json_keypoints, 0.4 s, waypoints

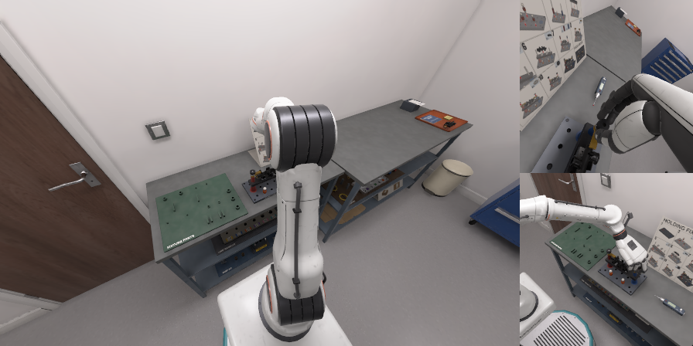R 568 -318 160, 1 1 -100, -4 -100 -1, 19, tips 21 46 177, 34 86 178, 9 87 178, -15 61 79, -31 60 72. Base. Head -28 45. Camera 13 117 745, 63 -34 -70, -47 -88 0
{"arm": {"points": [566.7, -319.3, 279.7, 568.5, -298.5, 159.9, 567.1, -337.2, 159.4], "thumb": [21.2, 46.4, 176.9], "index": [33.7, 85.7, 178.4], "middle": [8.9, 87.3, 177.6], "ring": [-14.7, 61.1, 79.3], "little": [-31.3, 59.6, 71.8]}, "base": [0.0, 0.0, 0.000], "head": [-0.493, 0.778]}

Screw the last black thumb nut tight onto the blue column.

{"arm": {"points": [568.7, -319.0, 279.5, 576.4, -310.4, 159.5, 559.0, -326.9, 159.6], "thumb": [23.5, 63.1, 172.0], "index": [33.0, 79.0, 176.5], "middle": [8.7, 80.7, 175.3], "ring": [-15.1, 61.6, 78.9], "little": [-30.6, 59.5, 71.8]}, "head": [-0.492, 0.778]}
